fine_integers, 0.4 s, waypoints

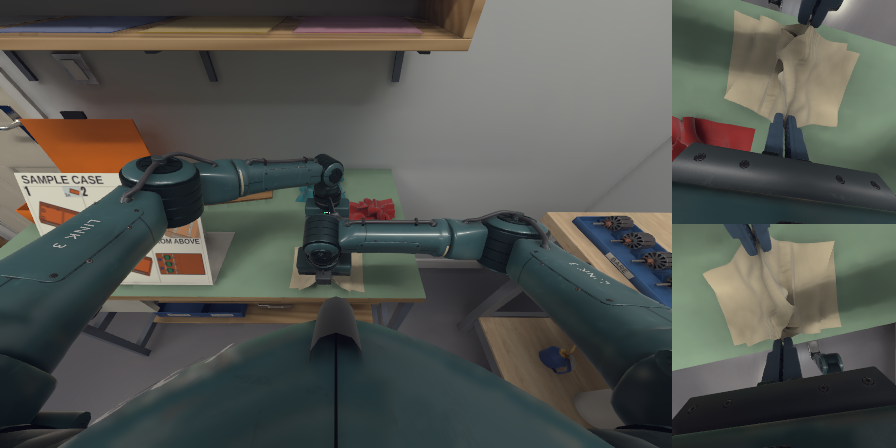R 386 24 74, 18 0 -98, -2 -100 -1, 2. L 510 22 73, -14 1 -99, 1 100 1, 5. Base. Head 0 48. Camera 108 0 575, 67 0 -74, 0 -100 0
38551,2405,7405,-31252,387,-2889,197,50970,2247,7254,-157,-29975,-105,508,0,0,0,-1,8369

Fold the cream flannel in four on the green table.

38532,2405,9497,-31252,384,-2900,0,50949,2230,9473,-155,-29979,-112,655,4,18,0,9,8369
